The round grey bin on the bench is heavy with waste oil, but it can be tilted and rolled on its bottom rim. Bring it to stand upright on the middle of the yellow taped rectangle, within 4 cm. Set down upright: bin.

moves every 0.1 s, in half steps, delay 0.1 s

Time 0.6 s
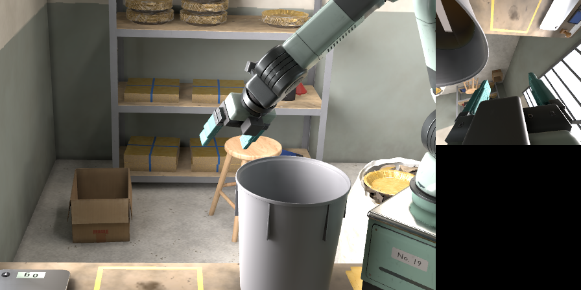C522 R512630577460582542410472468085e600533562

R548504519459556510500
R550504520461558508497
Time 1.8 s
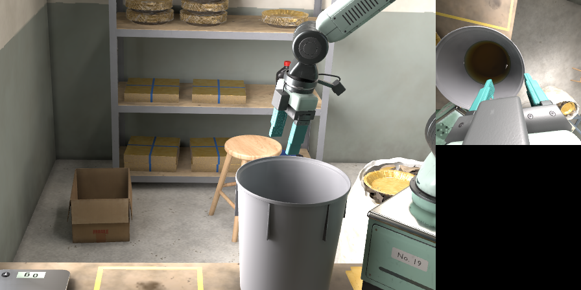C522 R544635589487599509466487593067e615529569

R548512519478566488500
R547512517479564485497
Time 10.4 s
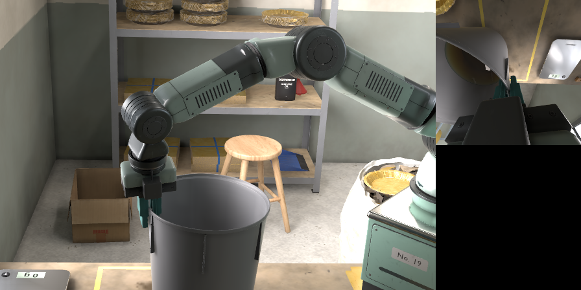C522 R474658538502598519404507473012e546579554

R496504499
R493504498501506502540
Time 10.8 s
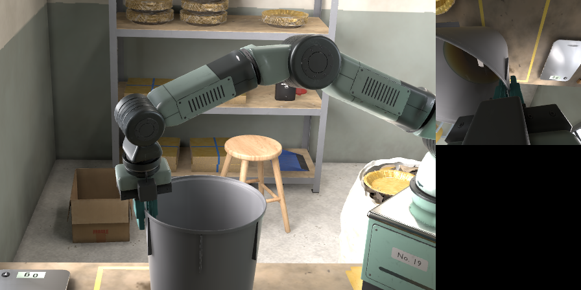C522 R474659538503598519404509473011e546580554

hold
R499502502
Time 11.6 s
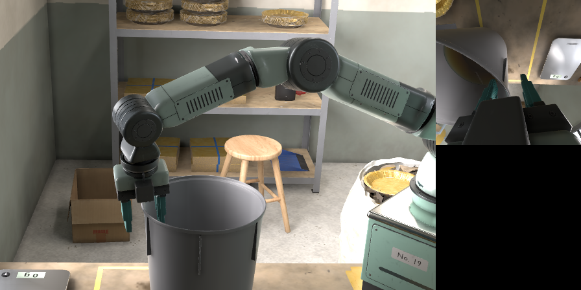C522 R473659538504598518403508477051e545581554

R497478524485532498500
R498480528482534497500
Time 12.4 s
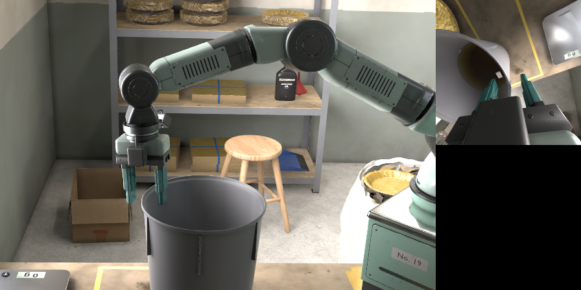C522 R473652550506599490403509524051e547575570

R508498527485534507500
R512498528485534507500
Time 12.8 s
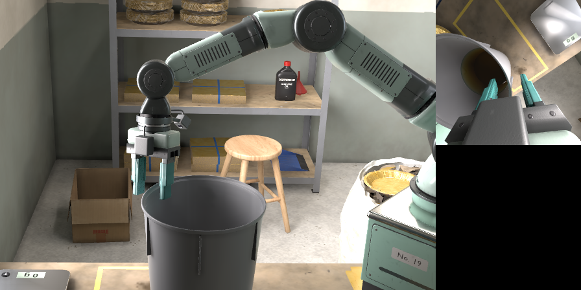C522 R476652557496597477414508550051e555565580

R515498523486532510500
R515498523486532510500
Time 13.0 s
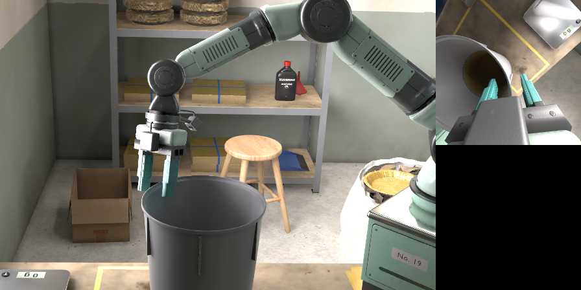C522 R477652559491596474419508558051e557563582

R518498524486534510500
R520498523489534512500
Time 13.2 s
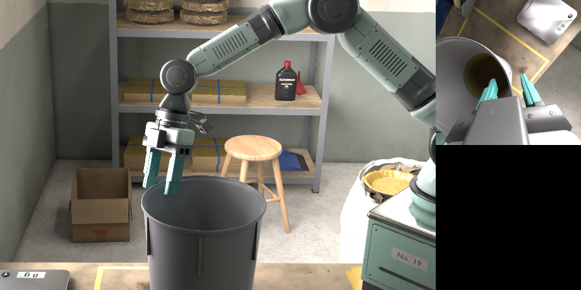C522 R478651561484594470426508567051e561560585

R521498521489534514500
R522498518489534514500
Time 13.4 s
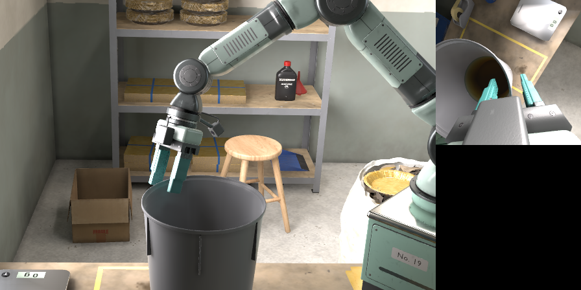C522 R481651564475592469436508576051e565556587

R522498518489534514500
R524498518492534515500
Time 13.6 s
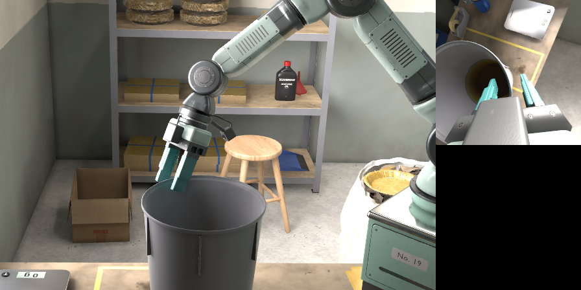C522 R483651566466589469446508584051e570552589

R525498515494534514500
R527498515494534514500
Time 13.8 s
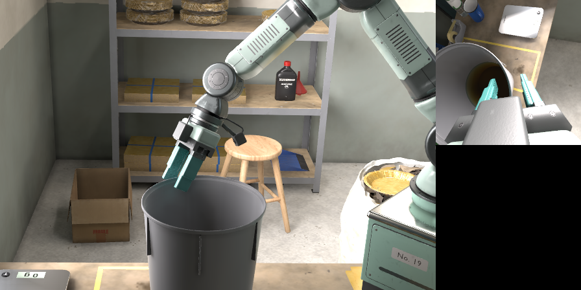C522 R486651568457586471457508590051e574549591

R527498515494534516500
R526496511496534516500
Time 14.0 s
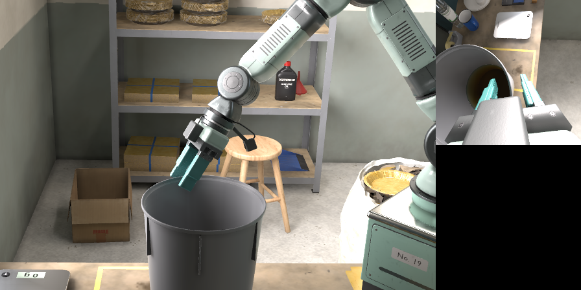C522 R489651569449583476468508595051e578547592

R528496508496532516500
R528496508499532517500
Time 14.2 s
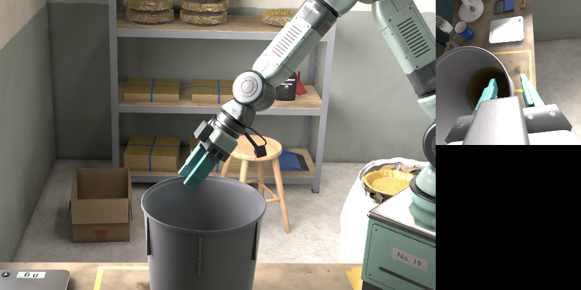C522 R492650571440578483483508598051e583545595

R530498508499534517500e515498514
R529498506499534517500
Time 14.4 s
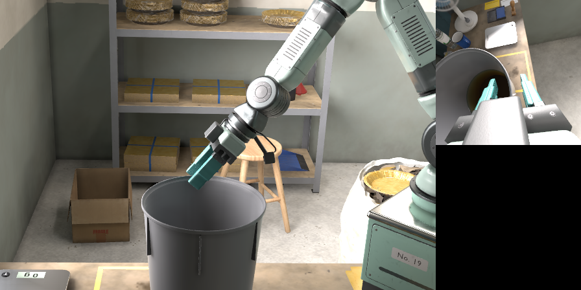C522 R495650571435575489492508599051e584544595

R528498504501534516500
R525496501502528514500
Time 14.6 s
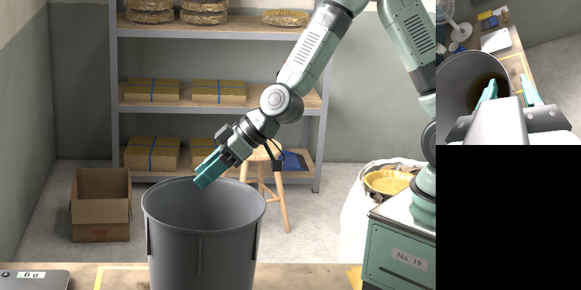C522 R499650572428569500508508599051e585544596

R519498501503520510500
R510500499502512506500
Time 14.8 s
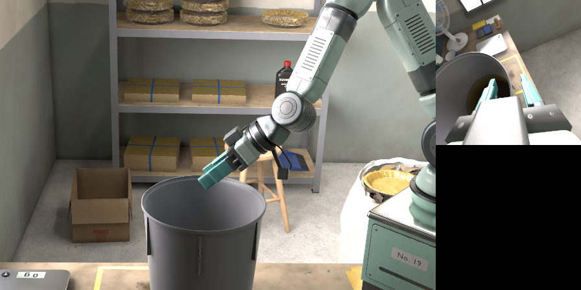C522 R501649572425566506516508598051e584544595

R502500499
hold
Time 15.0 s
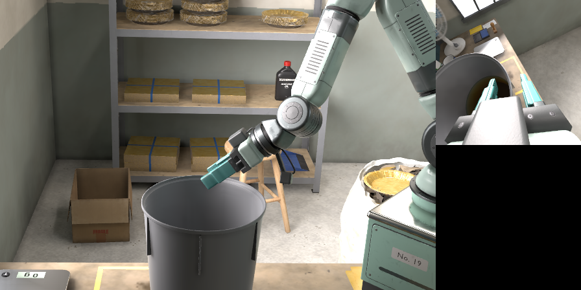C522 R502649572424564511520508598051e584544593

hold
R499516498500498500488
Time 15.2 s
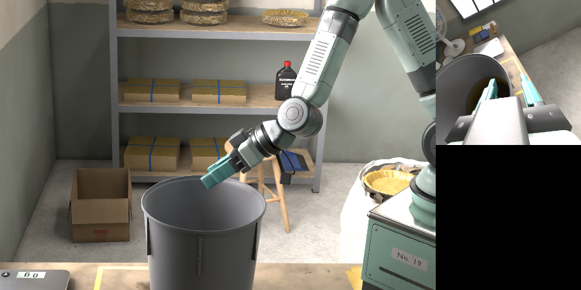C522 R502649572424564511521508598051e584544593

R499530498500498500480
R500526500500500500500
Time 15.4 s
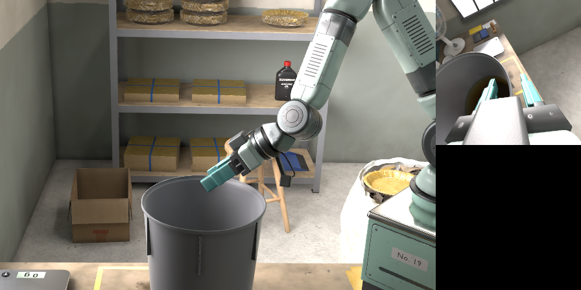C522 R502652572424564510520508598051e582545594

R500516500
hold
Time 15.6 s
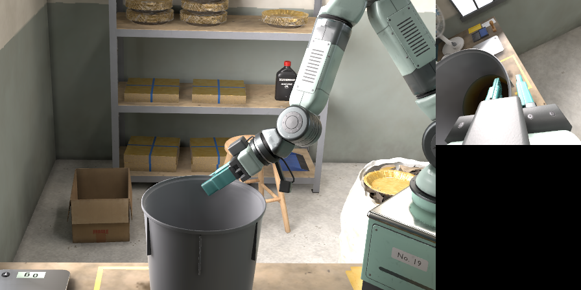C522 R502654572424564510520508598031e579547596

hold
R499500502500500500468
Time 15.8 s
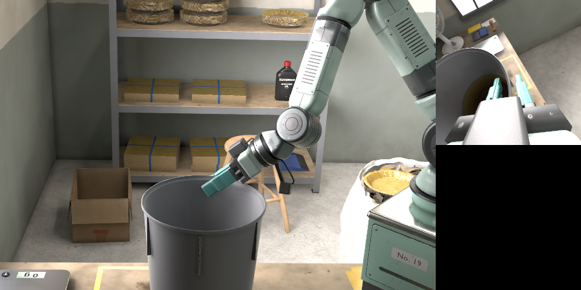C522 R502654572424564510520508598031e579548596

hold
R500502500
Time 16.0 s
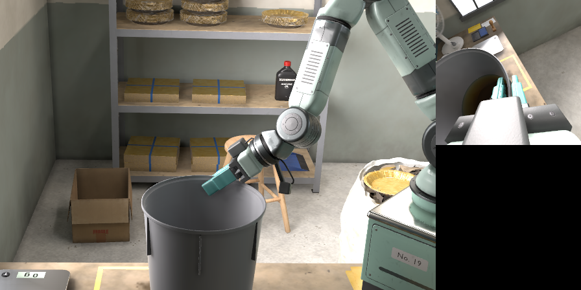C522 R502654572424564510520508598015e579548596

hold
hold
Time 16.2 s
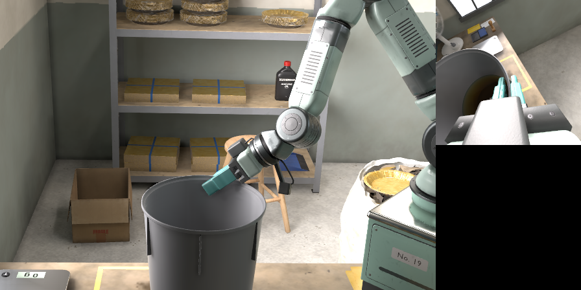C522 R502654572424564511522509597014e578548596

hold
R503490489507496502500
R507480475513496502500
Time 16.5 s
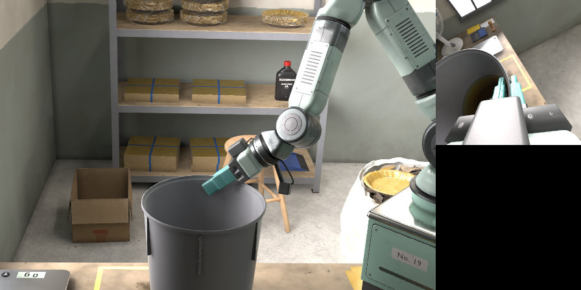C522 R502654572424564511522509597014e578548596

R510466457520496504500
R511458447523494506500
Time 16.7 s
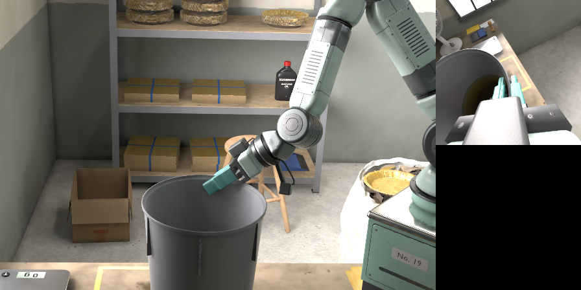C522 R503653571424564514523505597014e579547593

R510460445523492506500e509482447
R510464449521492506500e508486456
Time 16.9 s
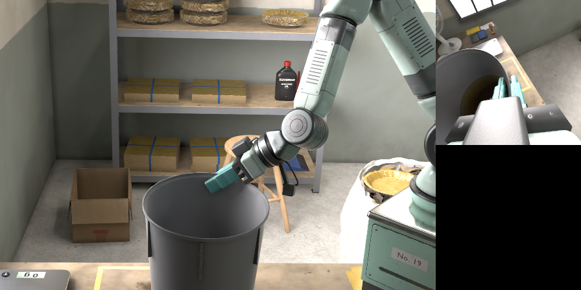C522 R504649566424561519523498597014e579544586

R507476467514494504500e506490473
R503486482
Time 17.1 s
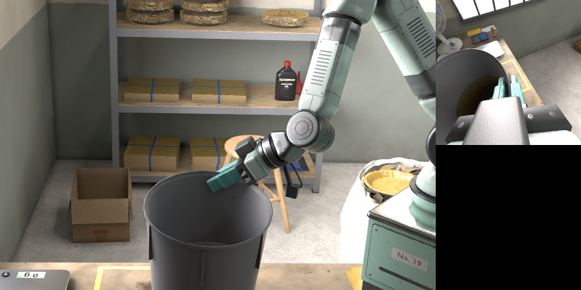C522 R505646561422559523523492597014e579543581

hold
hold
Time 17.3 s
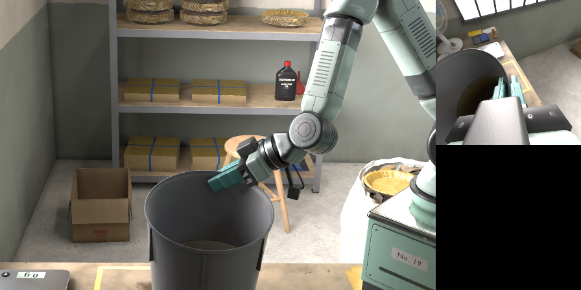C522 R505646559422558524523490597014e579543580

R491492492502488499500
R481492491504482499500
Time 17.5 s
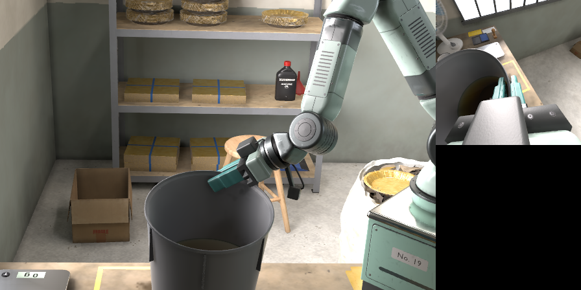C522 R505646559422558524523490597014e579543580

R470492490503476497500
R463492488503470497500
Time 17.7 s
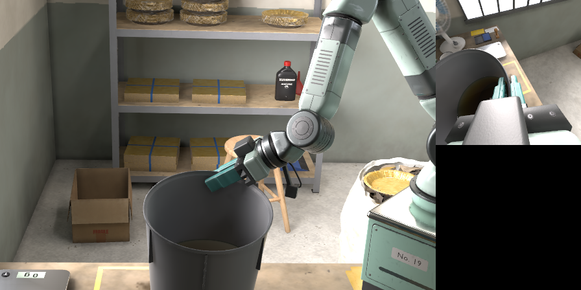C522 R503645559421558520518490598014e579543581

R456492484504466499500
R451492481504462499500
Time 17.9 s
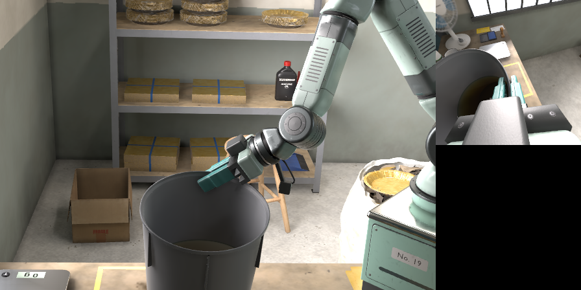C522 R497645558420559510505489599014e578544585

R447492478504462499500
R449490476504462499500
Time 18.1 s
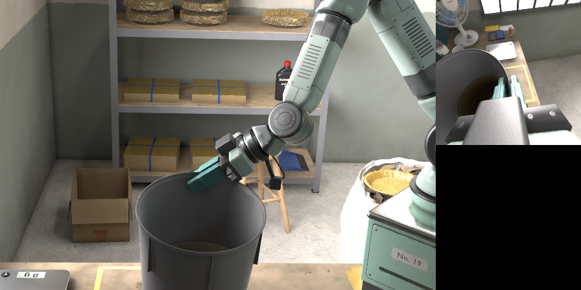C522 R491645556420560499491489599014e577546589

R450492473506464498500
R452492473506466498500
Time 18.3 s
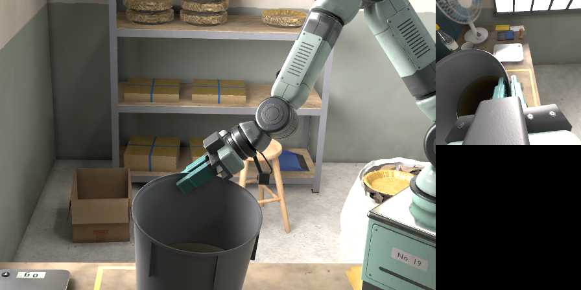C522 R485645554422561488477489597014e575549592

R460494472504470499500
R462494472504472501500
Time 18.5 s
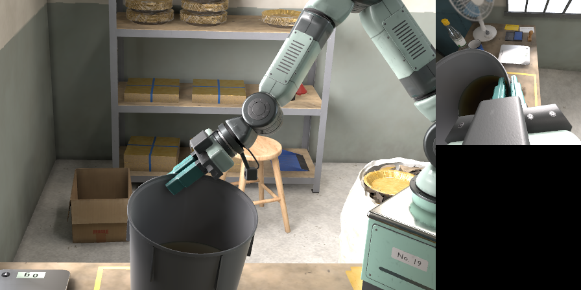C522 R480645552425563479465489593014e573551595

R469494474504476501500
R471494473504476501500
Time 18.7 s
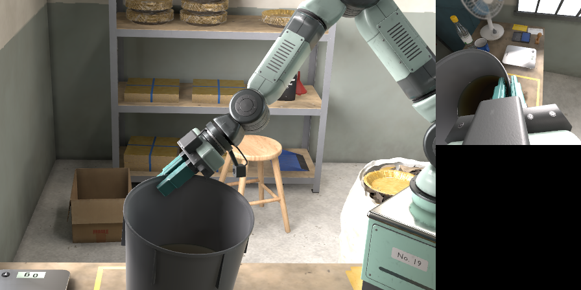C522 R477645550427563474458489590014e572553595

R473494473502476501500
R475492472502478501500
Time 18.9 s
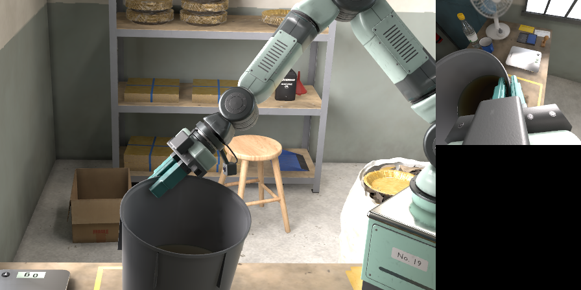C522 R473645547431564467449489585014e569556597

R475494472502478501500
R475494472503478503500
